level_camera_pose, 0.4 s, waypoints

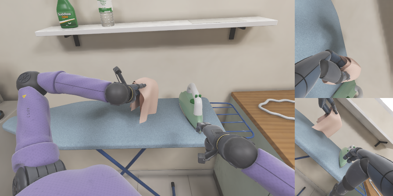R 179 452 436, -2 93 38, -4 -38 92, 83, tips 17 -11 104, 26 92 106, 7 92 106. L -39 328 639, 71 6 70, 50 -73 -45, 0, tips 17 -32 107, 26 -48 108, 7 -48 108. Camera 1420, -2 51 86, 100 5 0
R545613359498593538496462592083t500500500i500500500m500500500 L490582410571506570550427455000t500500500i500500500m500500500

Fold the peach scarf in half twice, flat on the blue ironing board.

L476584427571506570551427455000t505461478i500528481m500518490
